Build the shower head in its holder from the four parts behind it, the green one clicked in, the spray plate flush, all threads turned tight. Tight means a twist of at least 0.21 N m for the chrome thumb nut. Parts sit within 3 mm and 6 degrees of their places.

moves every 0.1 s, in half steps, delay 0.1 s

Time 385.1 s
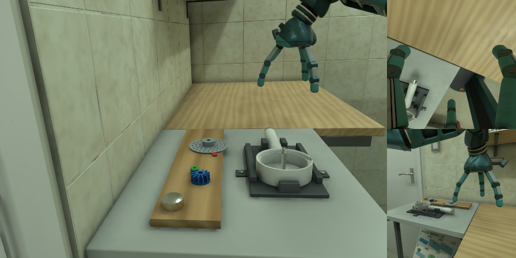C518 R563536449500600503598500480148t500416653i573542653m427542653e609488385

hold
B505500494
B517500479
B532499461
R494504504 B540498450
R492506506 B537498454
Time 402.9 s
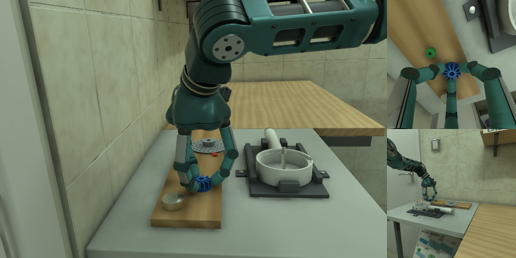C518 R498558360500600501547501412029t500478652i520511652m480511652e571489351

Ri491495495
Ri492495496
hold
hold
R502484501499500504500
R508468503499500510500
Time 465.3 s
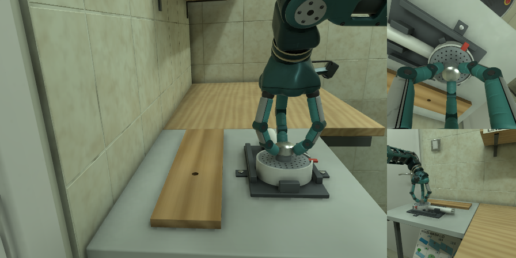C518 R535549370500600499501499400031t500475652i520511652m480512652e601486355

R502500501499376502500t500501500m500500499
R500498500499388502500t500501500i501501500
R498498499499400502500
R497500501499420504500t500503500i498499501m502499501
R499502502501456504500t500499500
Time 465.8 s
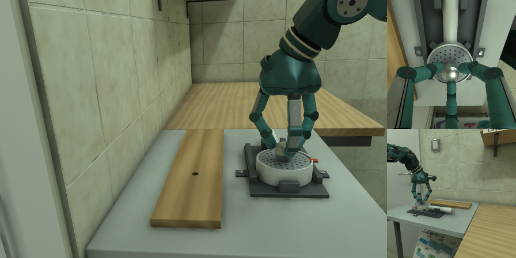C518 R535549370501600500590499456032t500475652i520512652m479512651e616486354

R500502500501500503500m502499501
R500502500500546500500t500502500i498499499m502499499
R500502500498578499500t500507498i494497497m506497497
R498500499500598500500t500510497i490494495m510494495
R500500500500612500500t500510496i489494494m511494494
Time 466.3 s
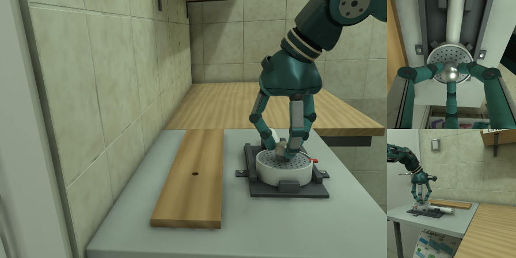C518 R536550370500600499575499434028t500476652i518510652m481511652e613487355

R498500499500622500500t500510496i489494494m512493494
R498500499500624500500
R498498499501624498500i490494495
R499498502501622498500m511494495
R499498502501592498500t500504499i495497498m505497498
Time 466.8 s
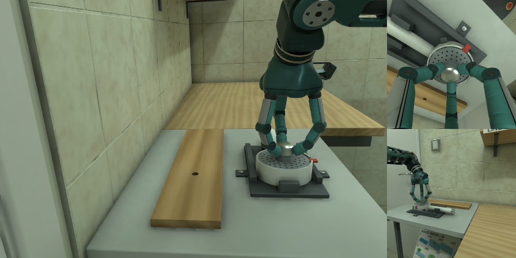C518 R535550370499600500476500403027t500477652i517510651m481511651e595485355

R501496503501544498500t500499500i499500500m500500501
R502498501498480499500i501500500m499500500
R502498501498422499500t500498500i501501500m499501500
R502500501498388499500t500498500m498501499
R502500501500378500500i501500499
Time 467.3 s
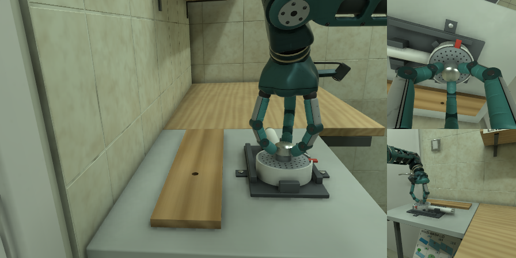C518 R535549370500600500481500402031t500475652i519511652m479512652e599486355

R502500501499376502500t500500499
R500500500499376502500t500501500
R500500500499384502500i502501500
R500500500499396502500t500499501i503502501m499501501
R500498500499410504500t500501501i501500502m500500501
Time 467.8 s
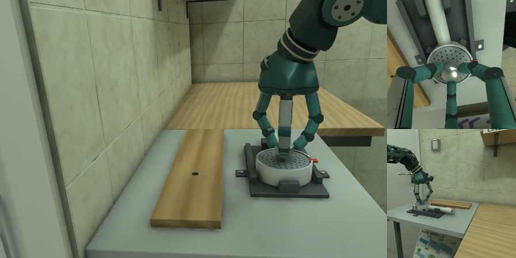C518 R535549370501600500572499430033t500474652i520512651m478513651e613487355

R499500502499442504500t500499500i498499501m503498501
R499502502501480503500
R500504500500528500500t500501500i499499500m502499500
R501502498501568498500t500505499i496498498m503498498
R498500499500592500500t500509497i492495496m508495496
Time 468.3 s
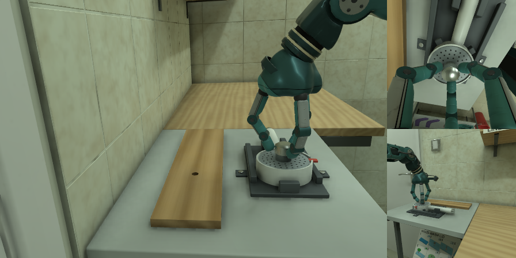C518 R536550370500600499588500453031t500474653i520511652m480511653e616487355

R500500500500608500500t500513495i487492493m513493493
R500500500500618500500i488493494m512493494
R499498502500622500500t500511496i489494495
R499498502501624498500
R499500502501624498500
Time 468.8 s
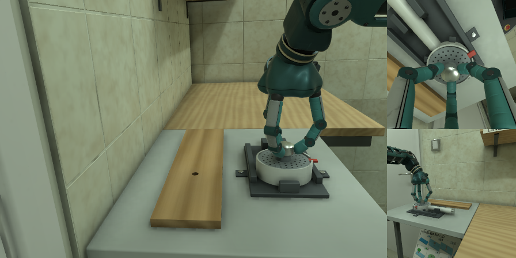C518 R535550370499600499507499400027t500477652i517510651m482511651e601486355

R499498502501610498500t500507498i493496497m508496497
R501496503501564498500t500502499i498499499m502499499
R502496501498508499500t500499500i501500500m499500500
R502498501498444499500t500499500m499501500
R502500501498398499500t500498500i501501500m498501500
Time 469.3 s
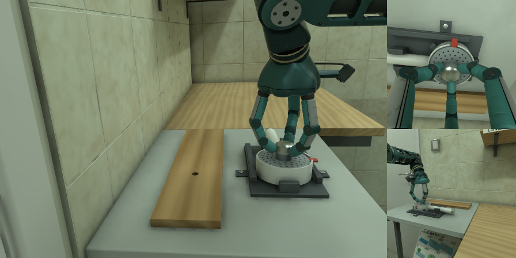C518 R535549370500600500455500411030t500475652i519511652m480511652e595485355

R503500499500378500500
R503500499500376500500
R502500501499376502500
R500500500499380502500
R500500500499390502500
